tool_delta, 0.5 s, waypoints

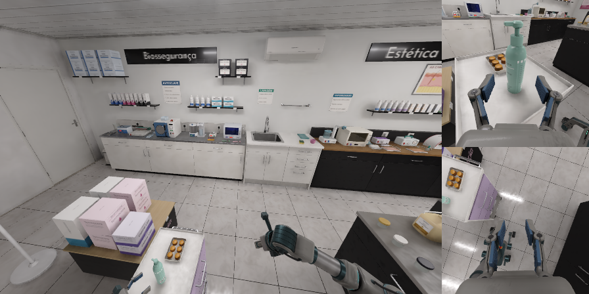R 188 676 415, -11 88 46, 97 0 23, 40. L -404 986 405, 63 18 75, 77 0 -64, 78. Base. Head 0 25. Camera 1892, 0 43 90, 100 0 0

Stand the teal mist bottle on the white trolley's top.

R500500500 L532500454500501500500 B500500500 E500500
